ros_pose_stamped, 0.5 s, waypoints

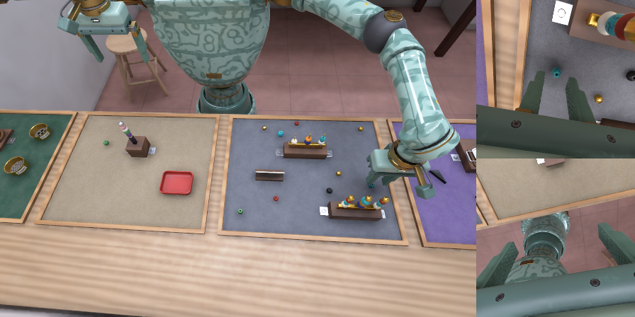R 373 -175 259, 0 0 -100, 0 -100 0, 110. L 591 490 45, -1 0 -100, -1 -100 0, 30. Base. Camera 881 168 657, -49 -7 -87, -6 100 -5
right_pose: {position: {x: 0.3729, y: -0.1752, z: 0.2585}, orientation: {x: 1.000, y: 0.000, z: 0.000, w: 0.000}}
right_gripper: {position: 0.1100}
left_pose: {position: {x: 0.5912, y: 0.4902, z: 0.0453}, orientation: {x: 1.000, y: -0.004, z: -0.007, w: 0.001}}
left_gripper: {position: 0.0300}
base: {forward: 0.0000, left: 0.0000, turn_left: 0.000}

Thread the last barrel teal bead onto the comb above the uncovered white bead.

right_pose: {position: {x: 0.3727, y: -0.1753, z: 0.2585}, orientation: {x: 1.000, y: 0.000, z: 0.000, w: 0.000}}
left_pose: {position: {x: 0.5916, y: 0.4888, z: 0.0134}, orientation: {x: 1.000, y: -0.004, z: -0.004, w: -0.005}}
base: {forward: 0.0001, left: -0.0002, turn_left: 0.000}
